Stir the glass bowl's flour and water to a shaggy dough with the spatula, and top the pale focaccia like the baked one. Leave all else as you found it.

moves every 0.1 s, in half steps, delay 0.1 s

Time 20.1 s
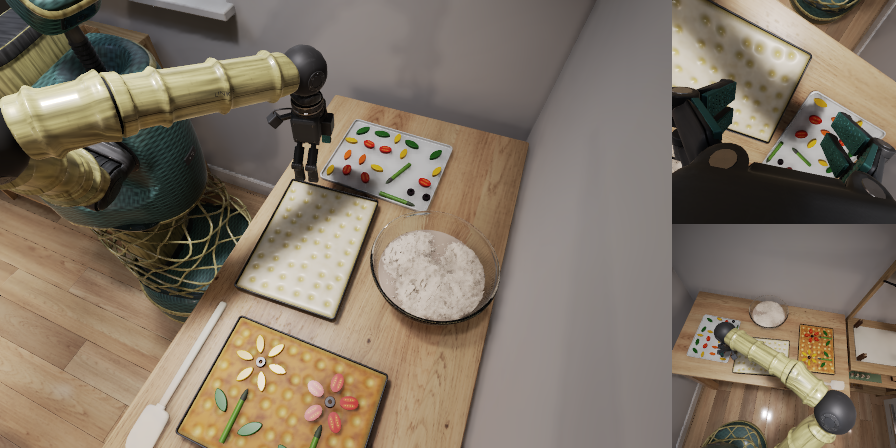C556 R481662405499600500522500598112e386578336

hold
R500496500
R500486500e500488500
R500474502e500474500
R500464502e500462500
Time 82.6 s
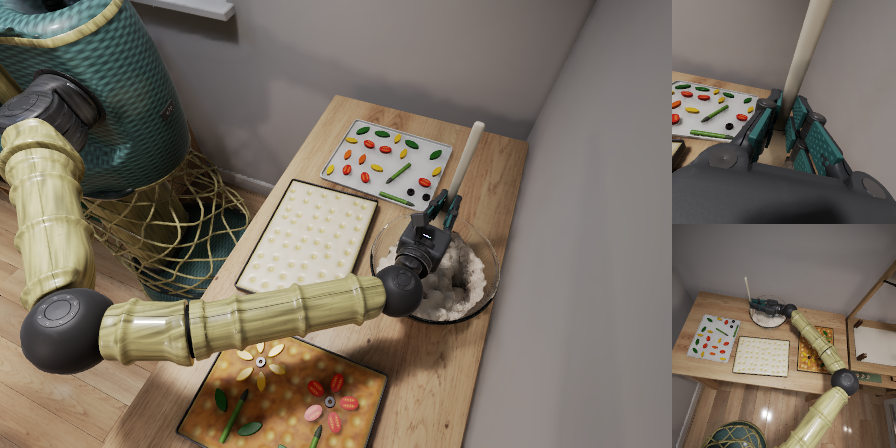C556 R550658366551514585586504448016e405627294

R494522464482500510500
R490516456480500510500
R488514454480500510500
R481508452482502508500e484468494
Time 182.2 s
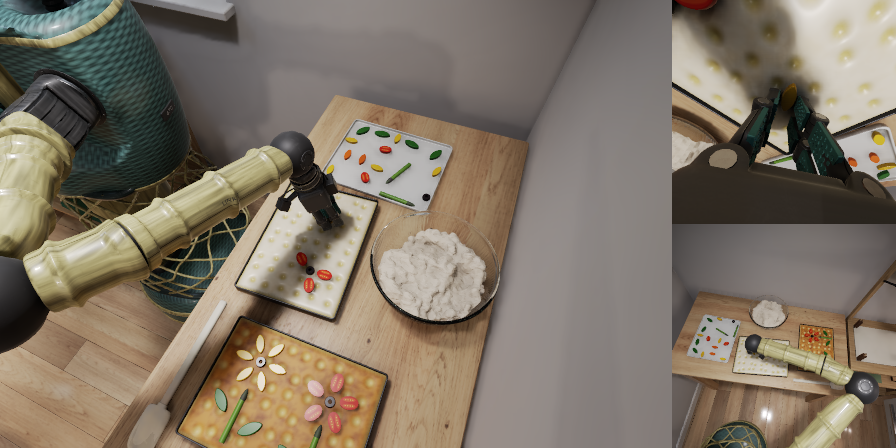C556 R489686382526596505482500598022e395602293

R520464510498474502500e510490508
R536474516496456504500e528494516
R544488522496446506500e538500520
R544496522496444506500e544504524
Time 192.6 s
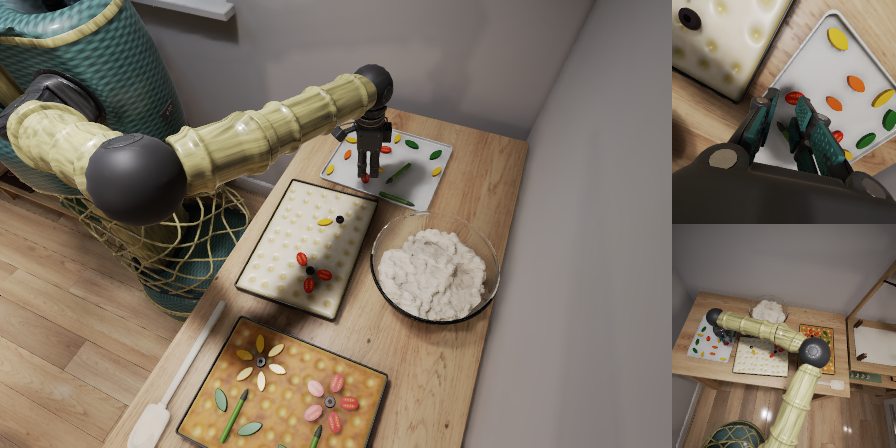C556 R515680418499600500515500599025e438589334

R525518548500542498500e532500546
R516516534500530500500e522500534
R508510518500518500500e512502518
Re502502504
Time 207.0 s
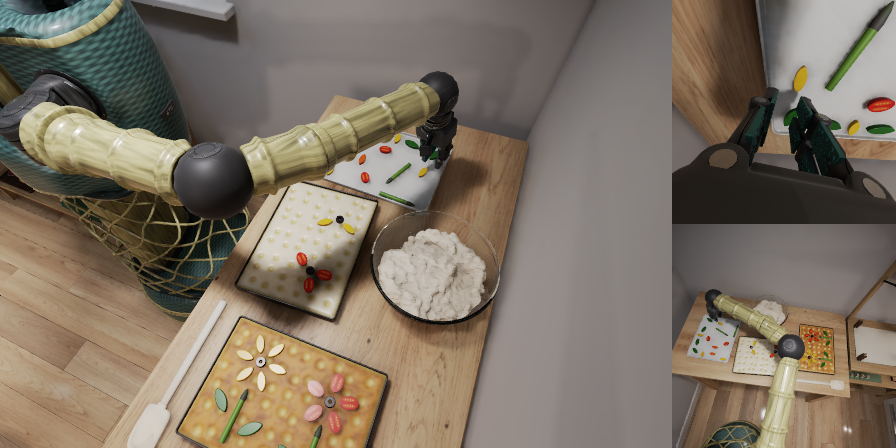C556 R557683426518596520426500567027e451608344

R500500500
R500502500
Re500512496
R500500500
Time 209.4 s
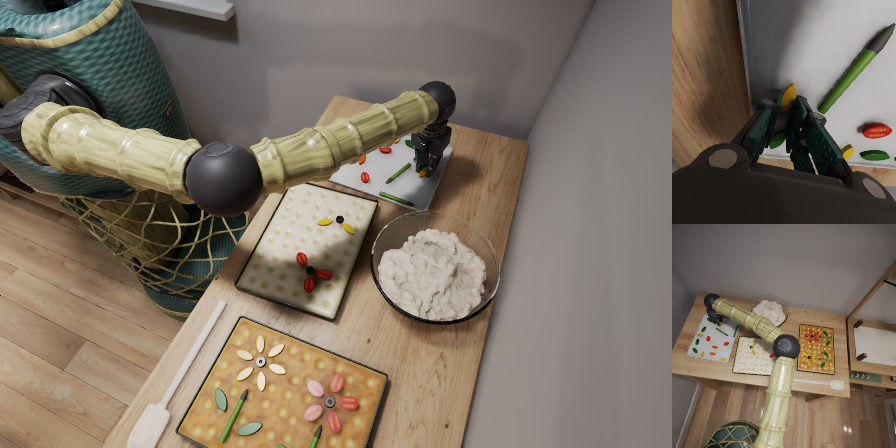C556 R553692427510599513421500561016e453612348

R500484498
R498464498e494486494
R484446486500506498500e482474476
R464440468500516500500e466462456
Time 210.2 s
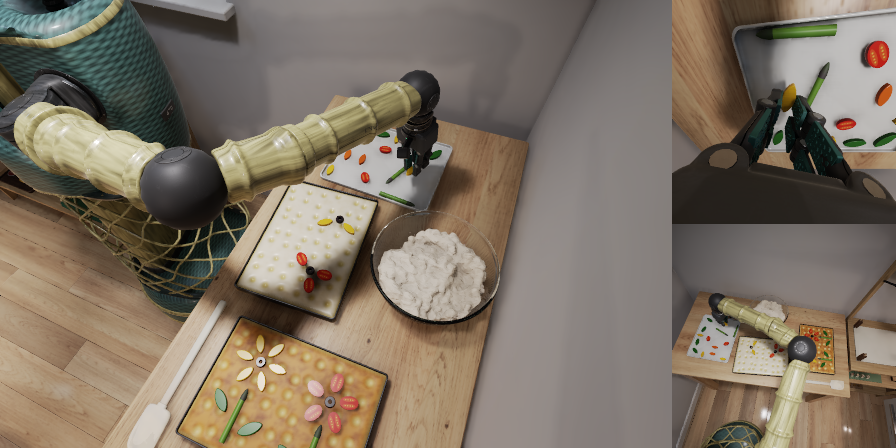C556 R538679413514598510437501578016e437599328

R409500419502542502500e419478421
R409504421500540502500e419482427
R415508425500538502500e423488435
R425510433500536502500e431494445
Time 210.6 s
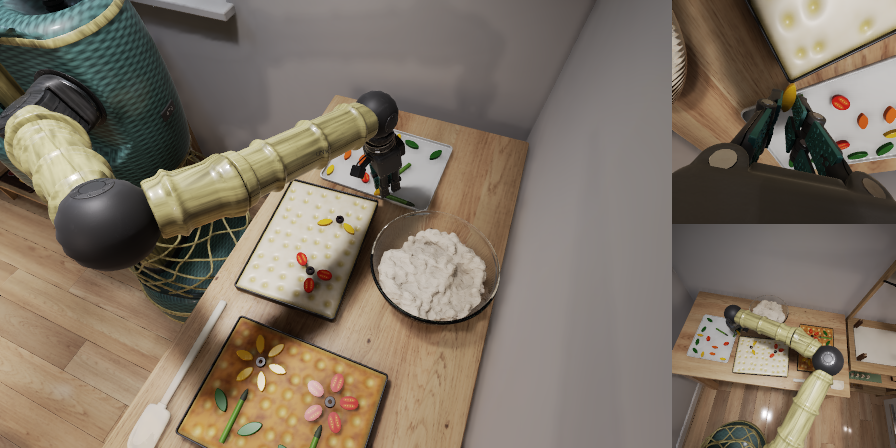C556 R519680395517598506464500593016e419595312

R443510449500528502500e448500459
R462508466500518502500
R480506484
R494502496498502502500
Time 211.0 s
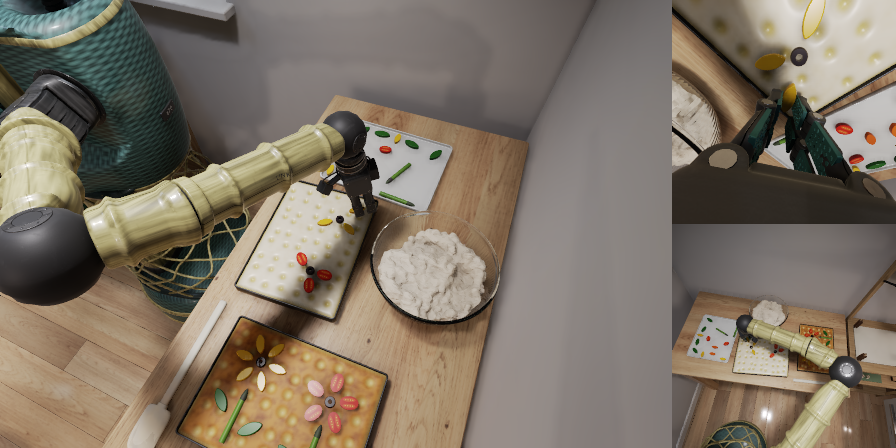C556 R508681386518598504481500598016e411595305

hold
hold
hold
hold
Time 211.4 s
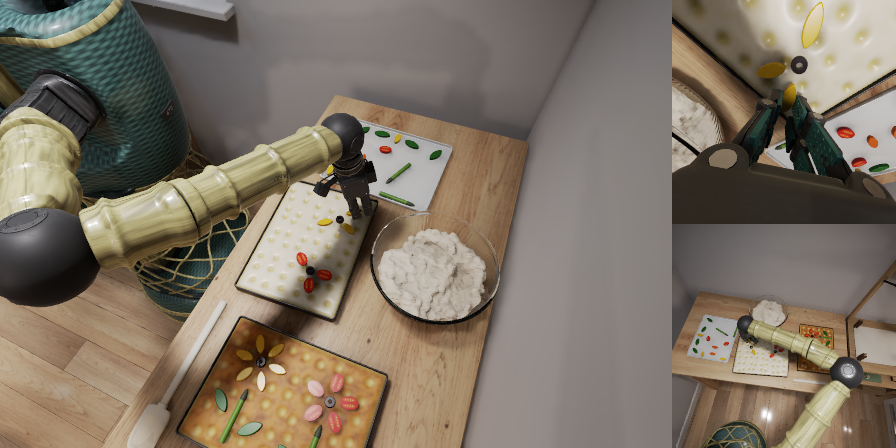C556 R507682385517599503482500598016e411595305

hold
R500512502
R500522502
R500526500
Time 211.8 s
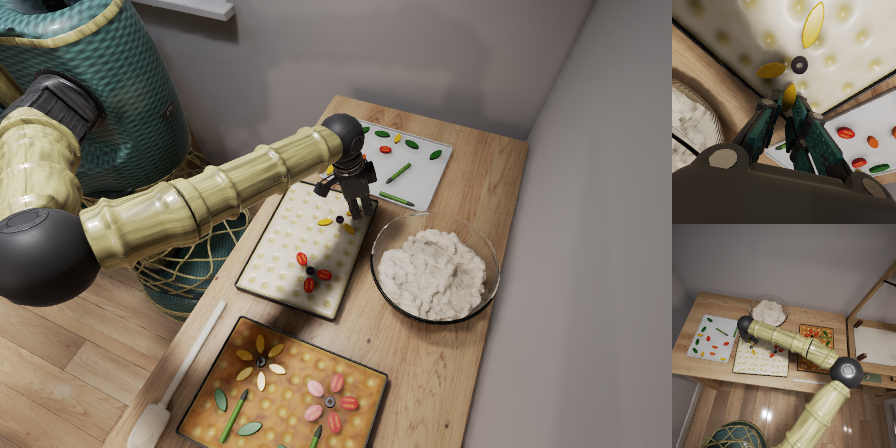C556 R507683385517599503482500598016e411596305

R500524500
R500516502
R500504502
hold
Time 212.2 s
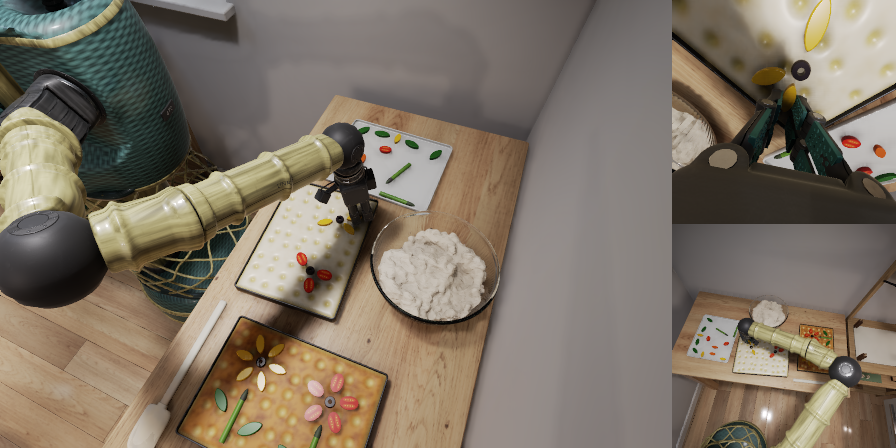C556 R507687385517599503482500598016e412597306

hold
hold
R500502502500500500506
hold
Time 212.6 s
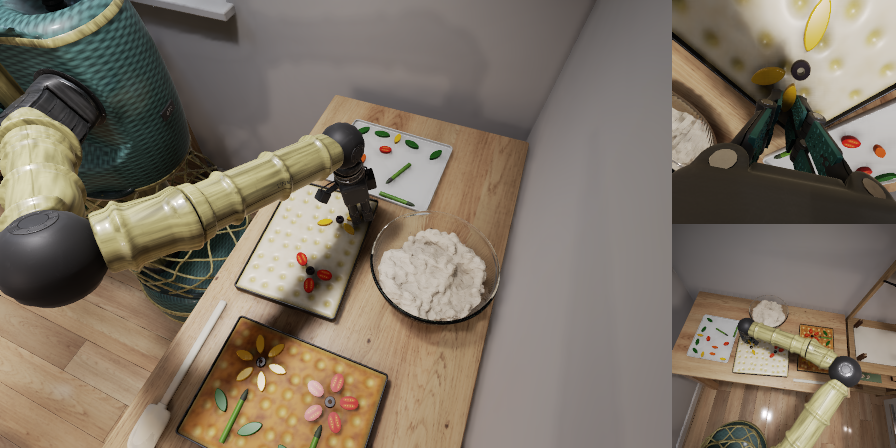C556 R507687385517599503482500598016e412597306

hold
hold
R500496502
R500478502e494498496
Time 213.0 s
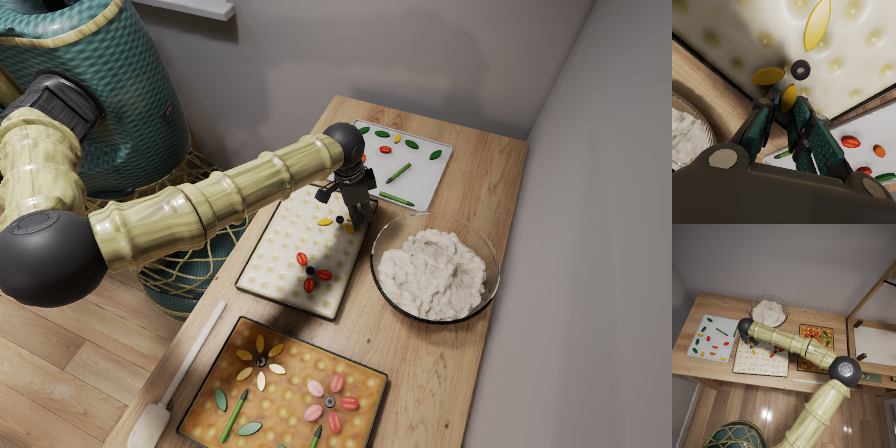C556 R507687385516599503482500598022e412597306

R496462510500496500500
R484462540500476502500
R475472574498458504500e520488520
R471484594498448504500e532492528
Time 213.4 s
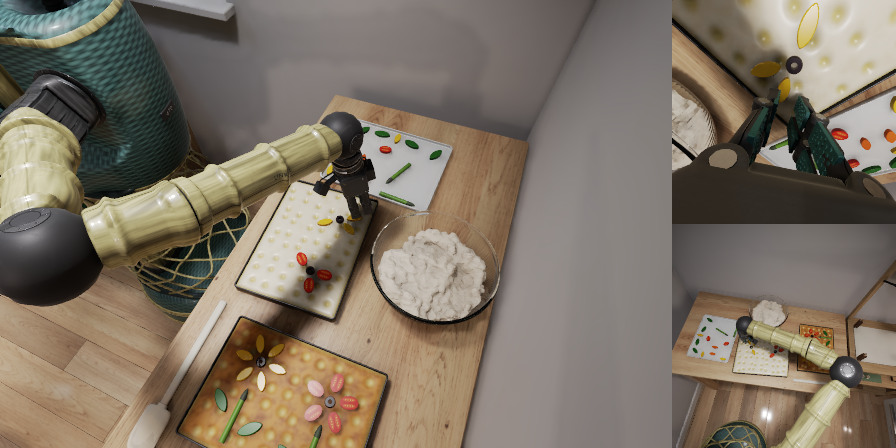C556 R505680391515599505470500595022e414594308

R469496598498442504500e540496534
R467502600496440504500e546498540
R465506600496442504500e550502543
R467512598498444504500e550504545
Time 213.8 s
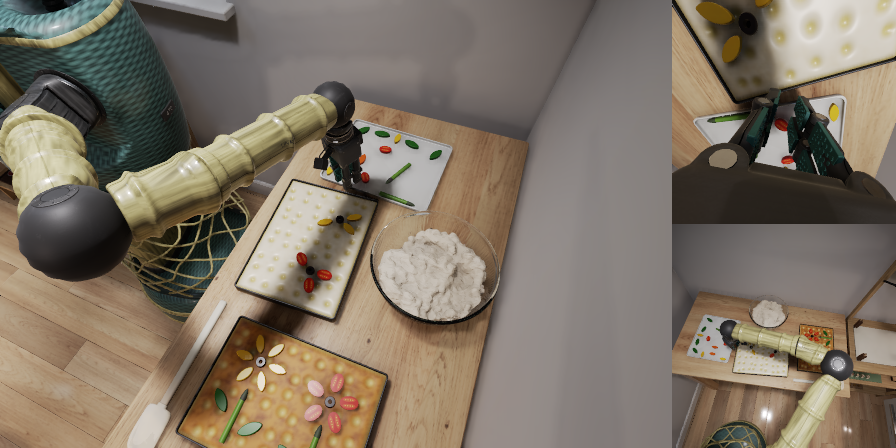C556 R498680412509599507432501573022e423593316

R471518588498448504500e551506547
R479520566498460502500e540510538
R484516544500474502500e526508524
R492508520500488502500e512506510
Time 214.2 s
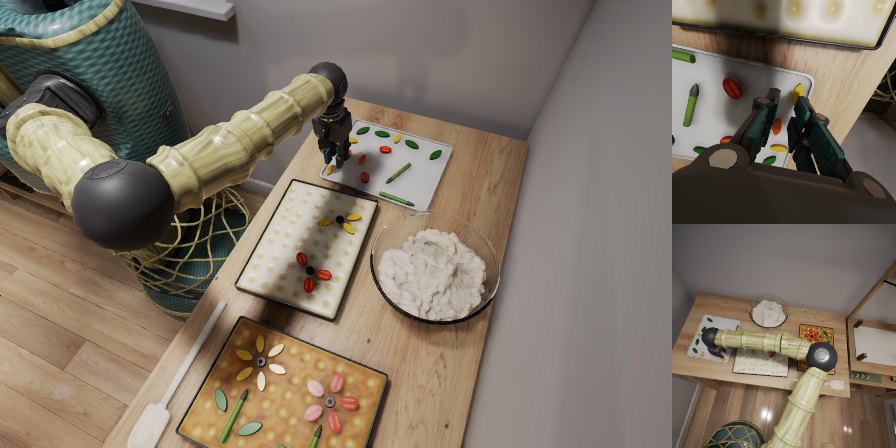C556 R493683428505600508412500548022e431594324

hold
hold
hold
hold
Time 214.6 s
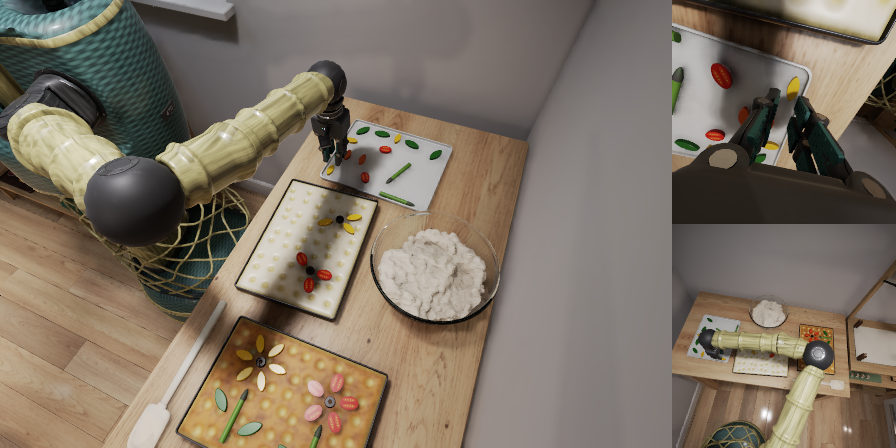C556 R492684431503600508410500543022e433595325

hold
R496514502506496496478
R492526504510494494500
R494530500508496496500
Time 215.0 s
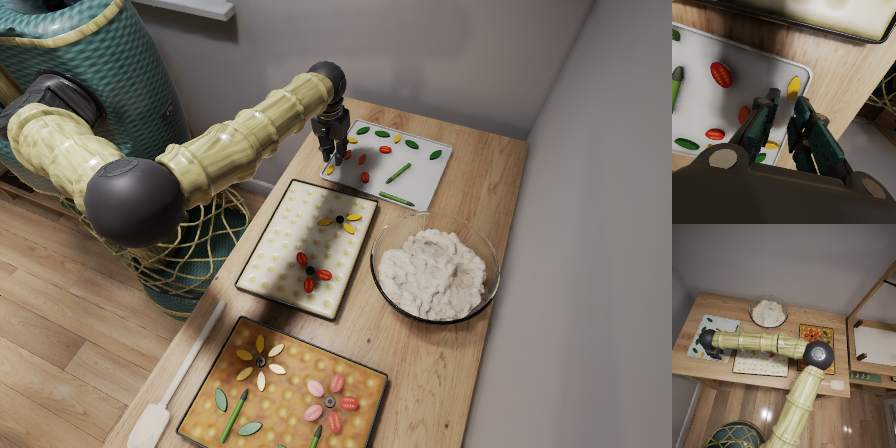C556 R492685431505599510409500542022e432596324

R498526500
R498518502
hold
hold
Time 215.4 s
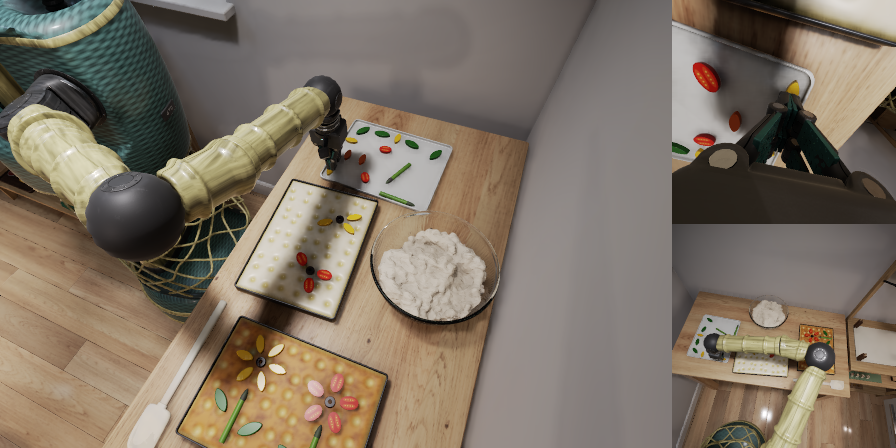C556 R491690431506599513408500540000e432599322

hold
R500500502
hold
hold
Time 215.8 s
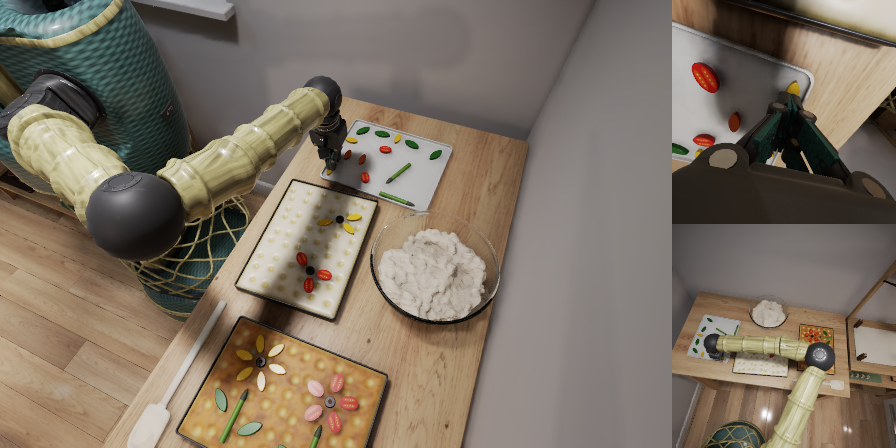C556 R491690431506599513408500540000e432599322

R500502500
hold
R504504498
R510504496
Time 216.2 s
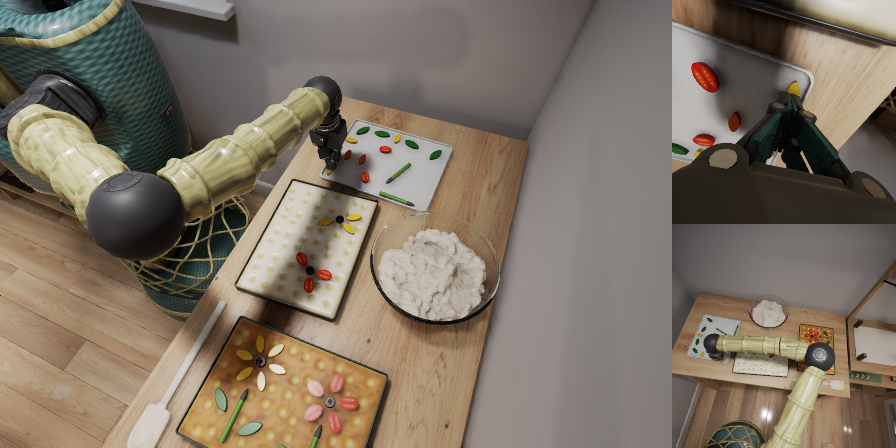C556 R491690431506599513408500540000e432599322

R514502494
R514502494
R514504494
R514502494
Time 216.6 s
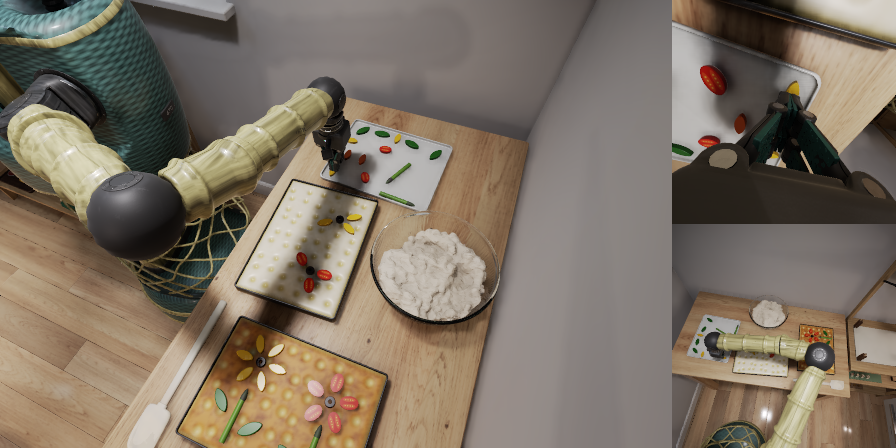C556 R493690430506599513408500540000e432599322

hold
R504502500
hold
hold
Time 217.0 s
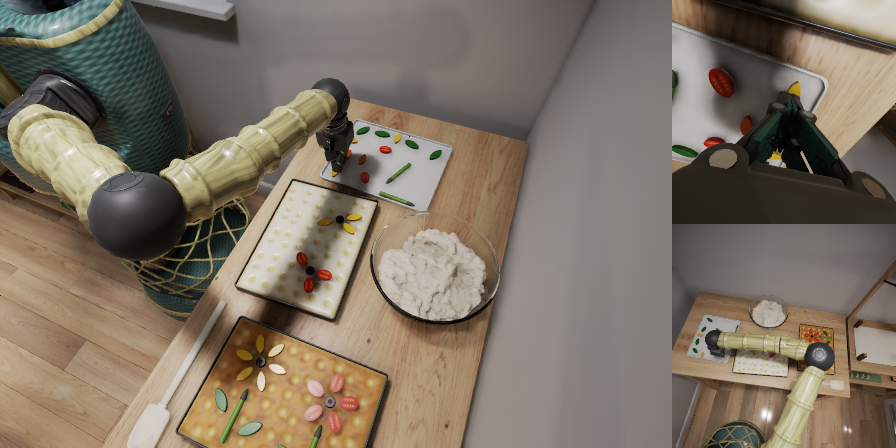C556 R495691429506599513408500540000e432599323

hold
R500492500
R500486500
R500488502
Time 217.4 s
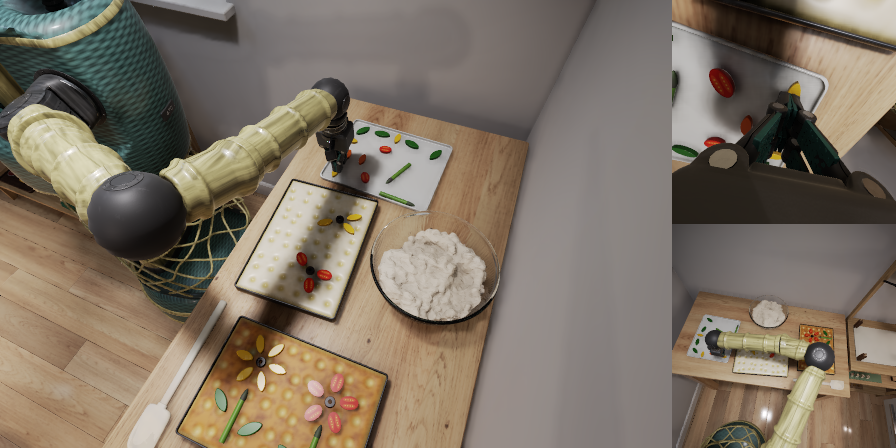C556 R495690429506599513408500540000e432598322

hold
hold
hold
hold
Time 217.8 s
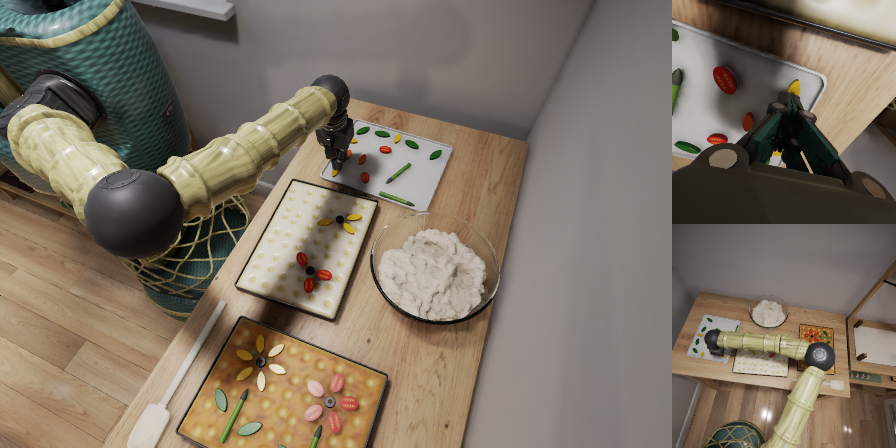C556 R495689429506599513408500540000e432598323

R498490502498498502527
R498480502494498504500
R498476504492500502500
R498478504494500502500
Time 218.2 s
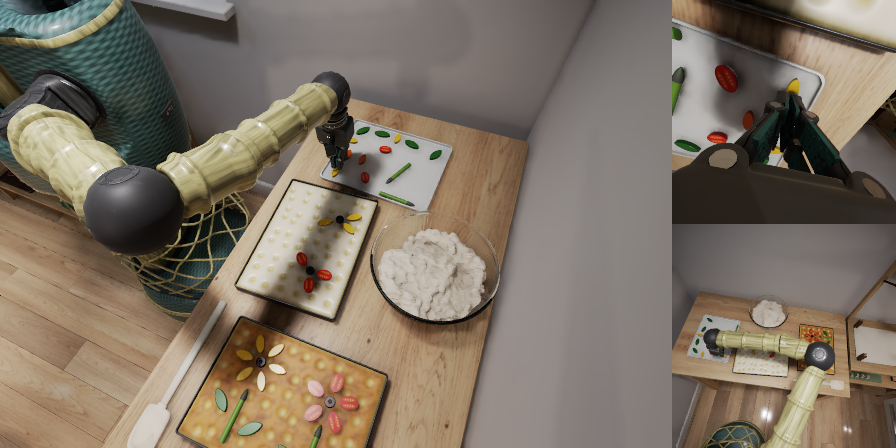C556 R494687430505599512408500539012e432596324

R498486502496500502500
hold
hold
hold
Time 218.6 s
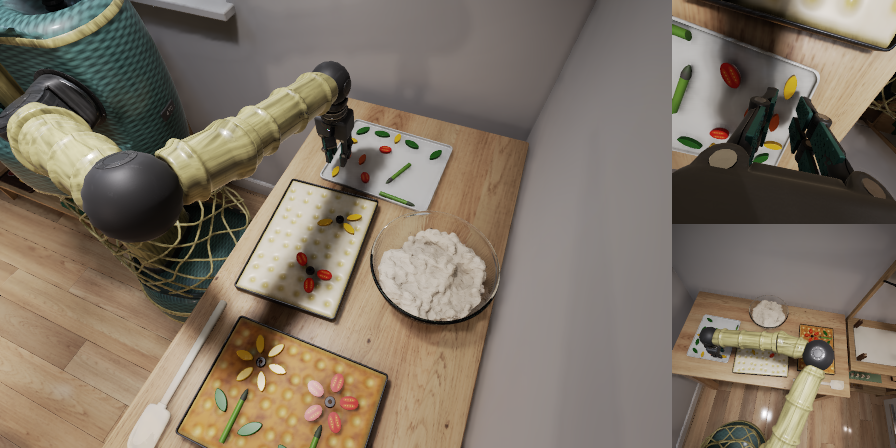C556 R494684430504600508408500540027e433593326

hold
hold
hold
R500512500e504514498
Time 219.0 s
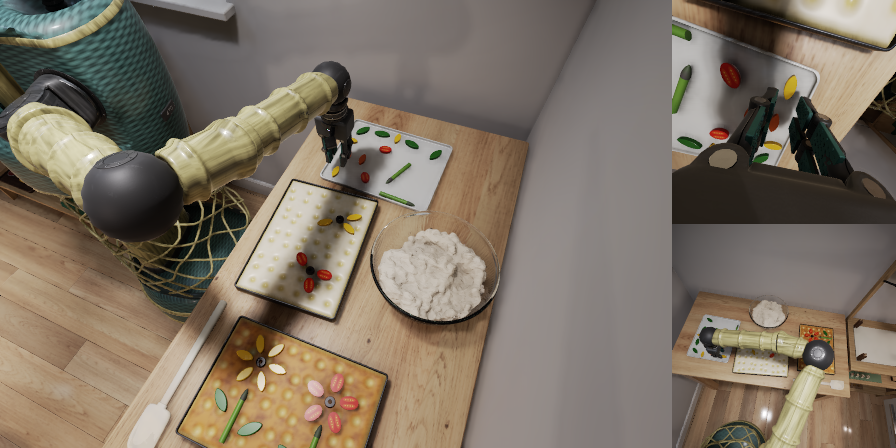C556 R494684430504600508408500540027e433593326

R500526498
R500532498
R500530500
R498526500
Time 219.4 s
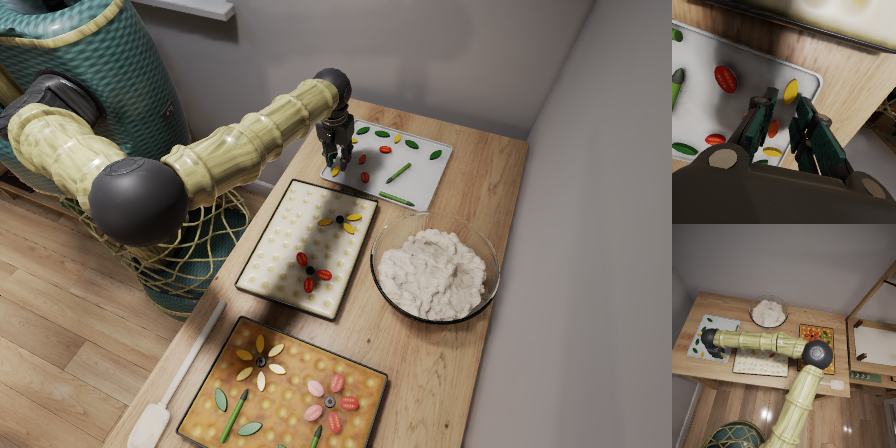C556 R494688430503600508408500540027e434596326

R500524500
R500514500e502512496
hold
hold
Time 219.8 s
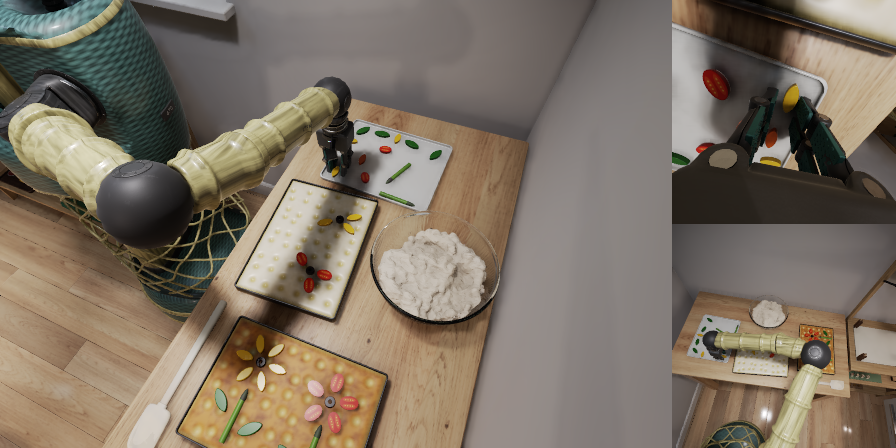C556 R494692430503600508408500540027e435598326

hold
R500504500500500500487
hold
hold
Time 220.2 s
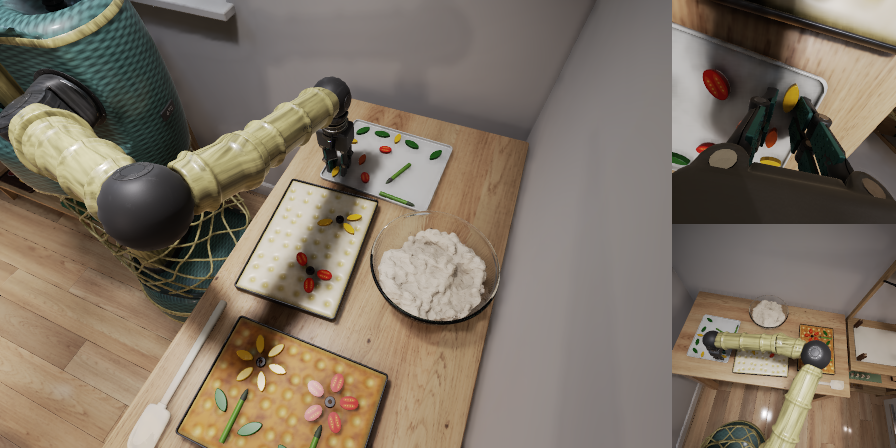C556 R494693430503600508408500540018e435598326

hold
hold
R502490500
R502470500
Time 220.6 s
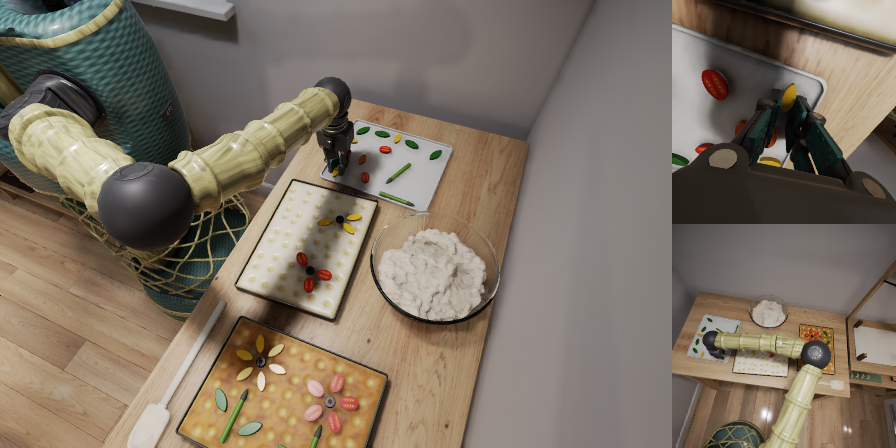C556 R494692430503600508408500540016e434598326

R502450486
R504434464500498500500e466478472
R509444432500496500500e453494452
R515470402500494500500e443508441
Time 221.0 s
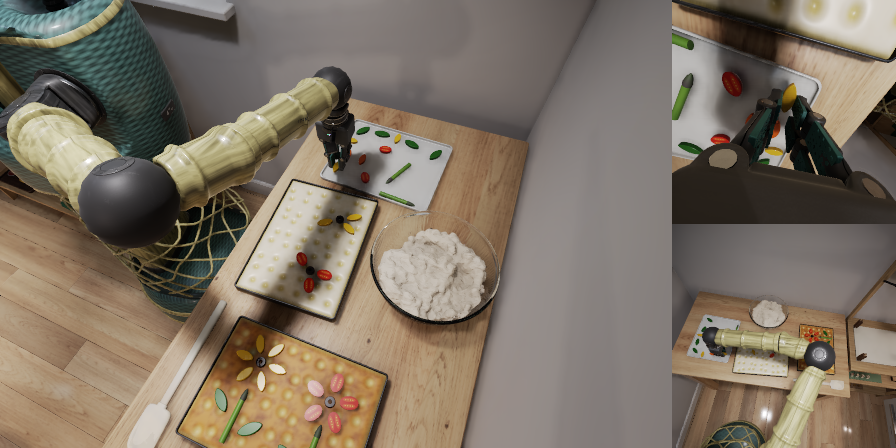C556 R495681424504600508408500539016e428594320

R515494390500494500500e443516441
R515508394500494500500e447520447
R513512416e462520460
R509514444498498500500
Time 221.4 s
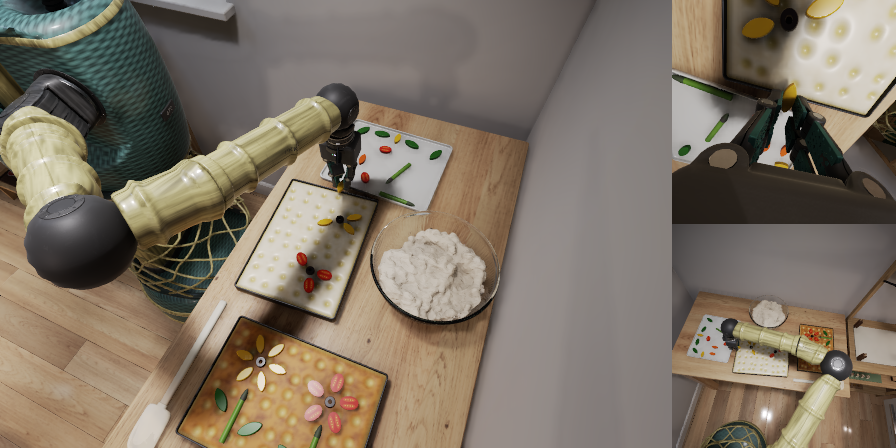C556 R498680403503600509406500535016e418597310

R504508472498498500500
R500502490
hold
R500500502
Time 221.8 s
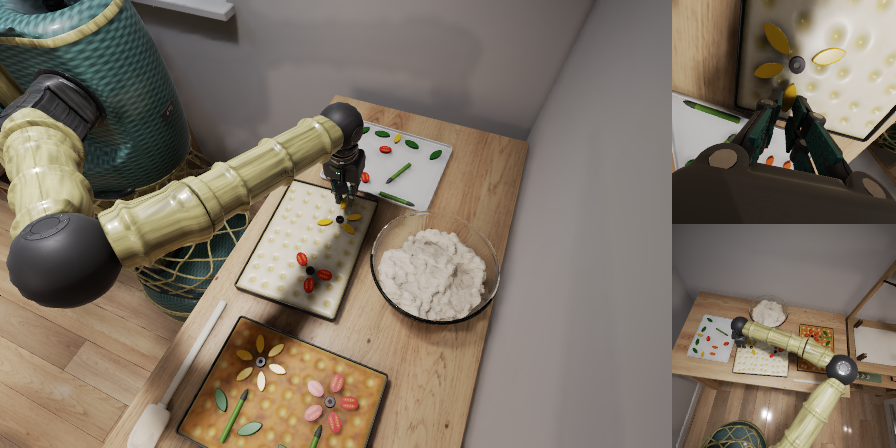C556 R499682395503600509406500534016e415599306

hold
hold
hold
R500498502
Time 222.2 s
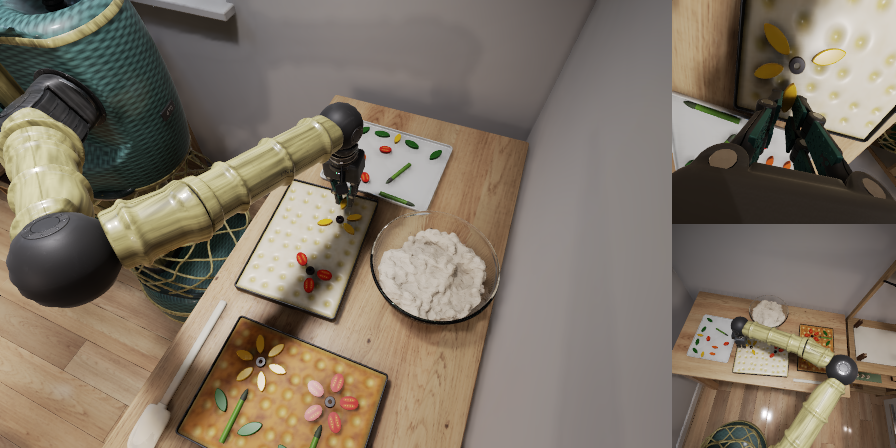C556 R499682395503600508406500534016e415599307

hold
hold
hold
hold
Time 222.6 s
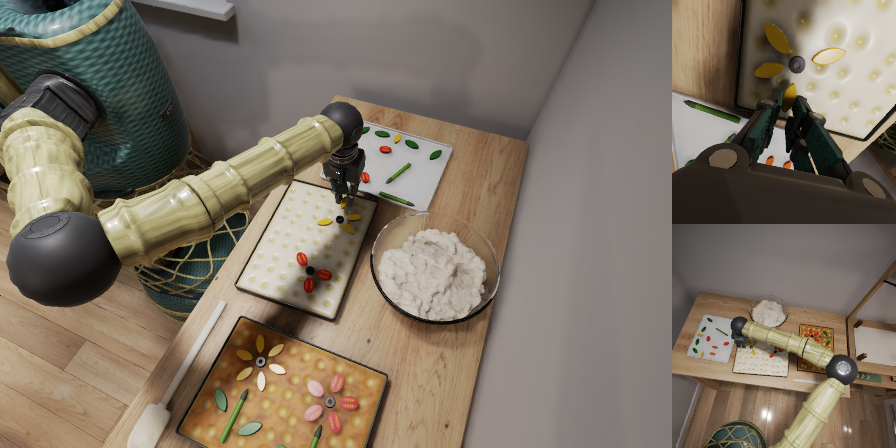C556 R499682395503600508406500534016e415599307

hold
hold
R500510502
R500522502
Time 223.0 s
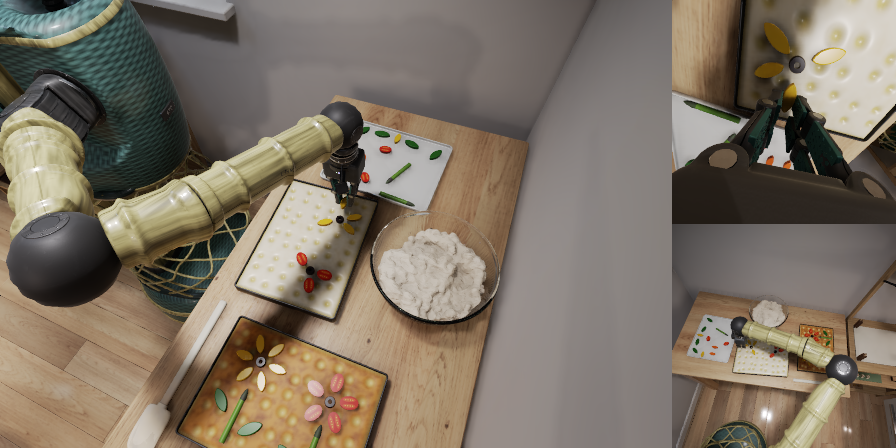C556 R499682395503600508406500534016e415599307

R500528500
R500524500
R500514500e502512498
hold
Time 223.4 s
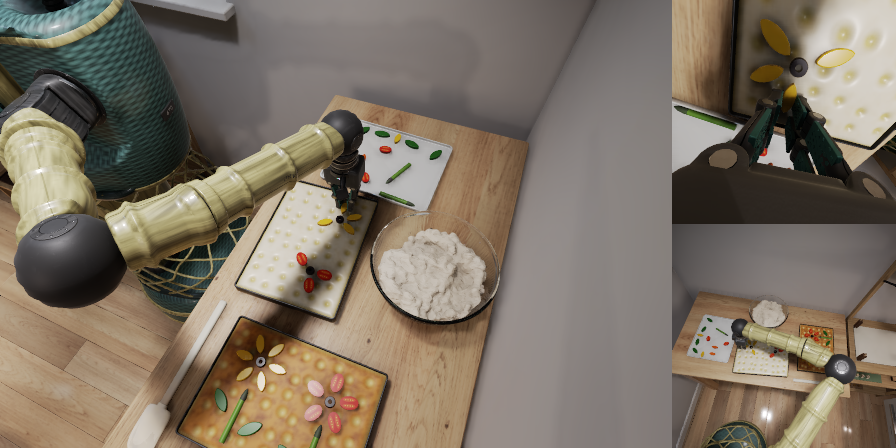C556 R499687395503600508406500534016e416601307

hold
hold
hold
hold
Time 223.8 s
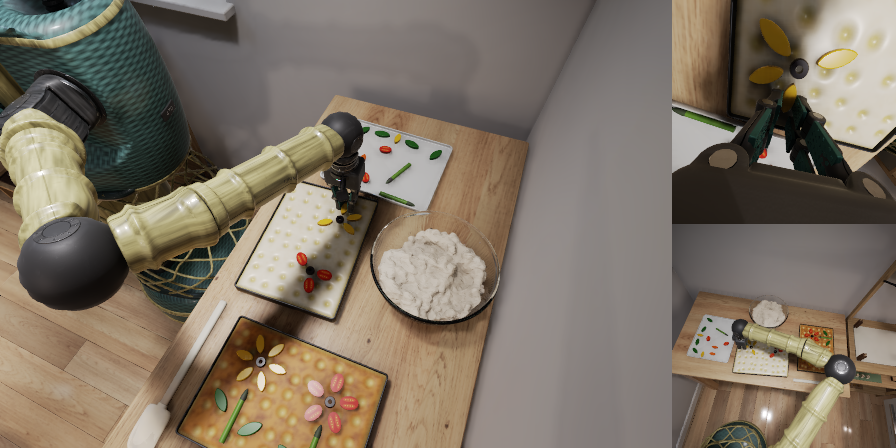C556 R499688395503600508406500534016e416602307

R500500502500500500506
hold
hold
hold
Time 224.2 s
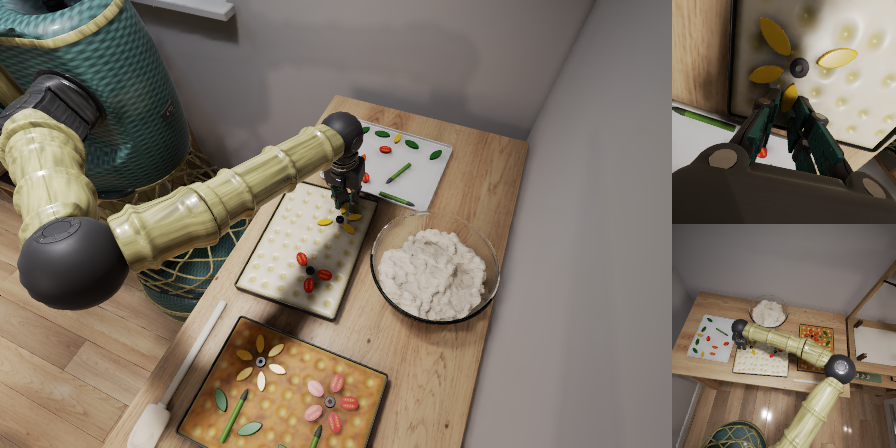C556 R499687395503600508406500534022e416601307

R498490500
R500472502
R502460516500510500500
R504462540500530500500e516476522
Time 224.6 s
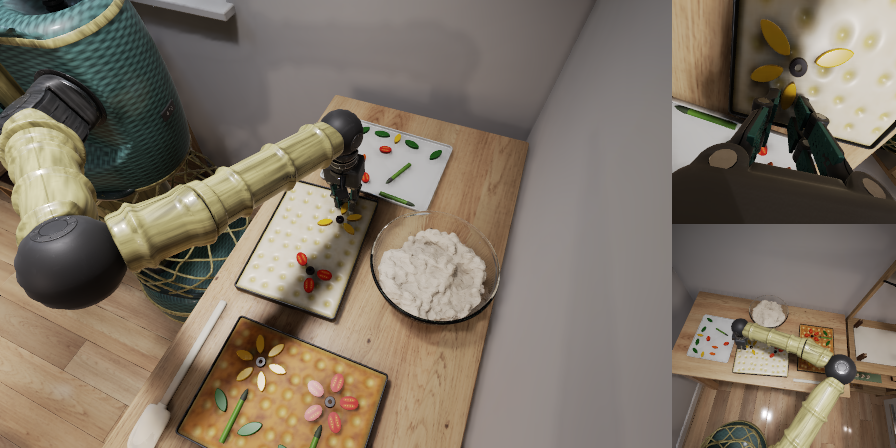C556 R499684396503600509406500535022e416599308

R509474560500544500500e530474534
R511488568500552500500e540472546
R511496570500554500500e543472550
R511498572500556500500e543472554
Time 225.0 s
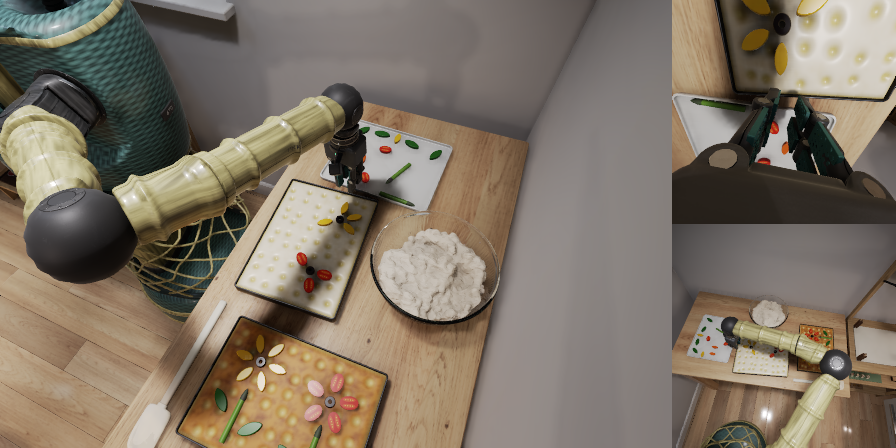C556 R501679409506600507423500564022e424593317

R511498572502556500500e543472558
R509498572502554500500e541474558
R511500572500556500500e541474562
R511502572500556500500e541474566
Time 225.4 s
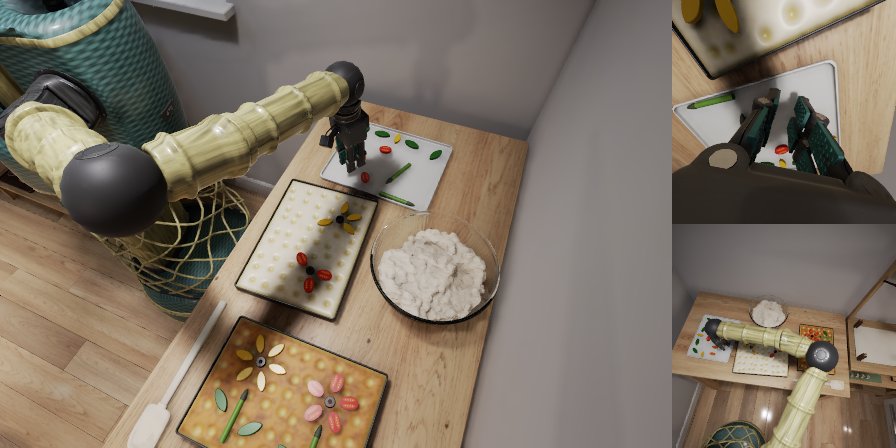C556 R503679424508600504457500590022e433586330

R511504572500554500500e539476568
R509506572500554498500e537478568
R509510572502556498500
R511514572502556500500
